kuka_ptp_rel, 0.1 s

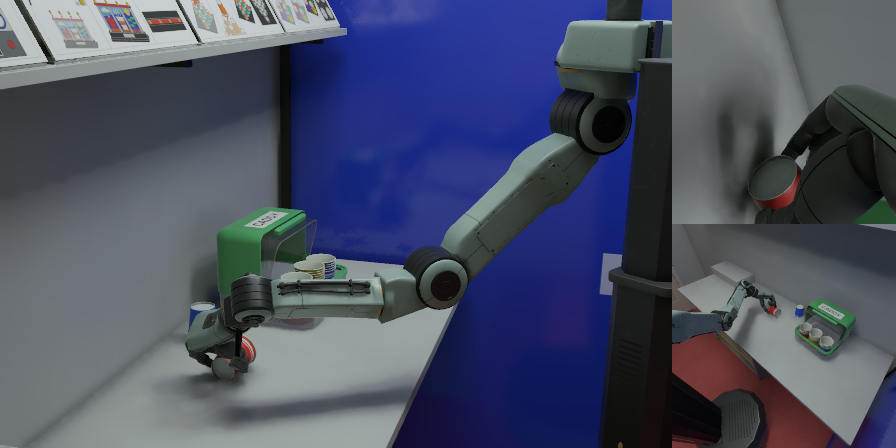R joints -66 41 53 -49 -82 25, 506 539 35, 30 -53 -79, 87 50 0, 34, tips 19 19 149, 19 91 150, 8 52 88, -13 49 78. Torso joints 652. Base. Camera -826 1387 742, 74 -63 -26, -65 -76 1

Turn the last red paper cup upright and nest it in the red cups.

PTP_REL {A1 0.00, A2 0.00, A3 0.49, A4 0.05, A5 -0.31, A6 -0.37}
GRIP(34.8)
SET_index({index_x 0.0, index_y 1.0, index_z 0.0})
